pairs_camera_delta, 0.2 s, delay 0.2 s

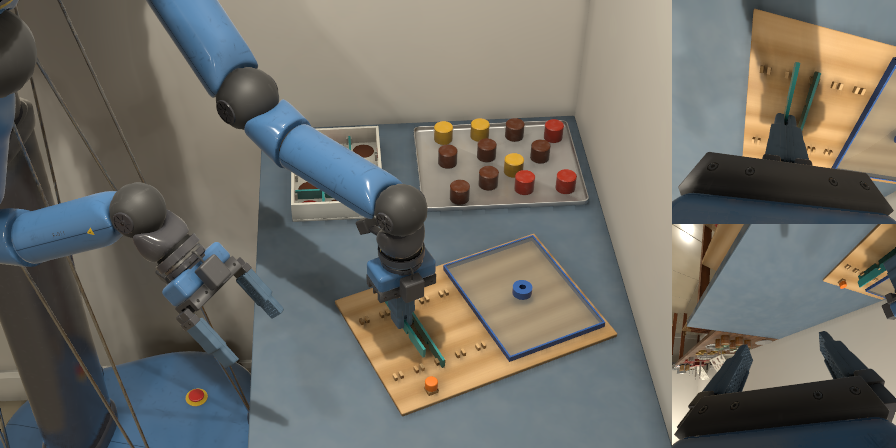R -117 147 1523, 66 74 11, 55 -58 60, 94. L 103 145 1755, 4 74 67, 91 -31 28, 3. Base. Camera 1358, -4 -74 -68

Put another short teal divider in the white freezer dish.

R: position x=+0 y=-1 z=+0 | L: position x=-24 y=-76 z=+45 rotation rx=+1.9 ry=-9.7 rz=-8.7 grip=-3 | base forward=+0 left=+0 turn_left=+0.0
